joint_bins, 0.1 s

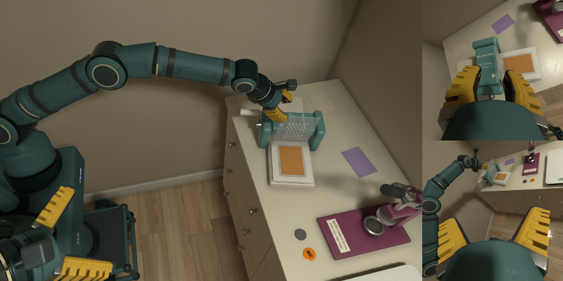R joints 10 -32 -6 122 31 52 131, 362 -274 469, 71 47 -52, 35 -88 -32, 87. L joints -15 61 -10 46 -21 35 162, 847 72 238, 68 -6 -73, -46 -82 -35, 39. Torso joints 97. Camera 507 -456 912, 12 56 -82, 98 -22 0

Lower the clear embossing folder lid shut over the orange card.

128 128 128 128 128 128 128 254 129 134 129 121 129 128 126 111 128
